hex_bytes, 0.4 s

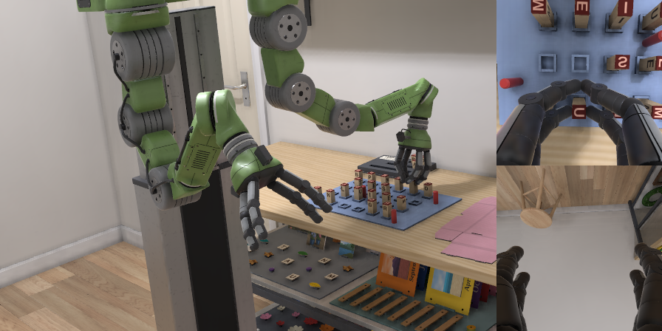R 26 435 1105, 44 71 -55, 77 0 63, 126, tips 18 -74 147, 18 74 147, -18 74 147, -18 -74 147. L 410 660 1939, -22 96 -19, -66 0 75, 0, tips 18 8 146, 18 -5 146, -18 -15 146, -18 16 146. Base. Camera 1518, -3 28 96, 99 10 0

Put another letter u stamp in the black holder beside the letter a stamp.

8008008008008008000008008008008008008008008008008008008008138C556770A7FEB09FFF800800800800800800800800800800800800800800800
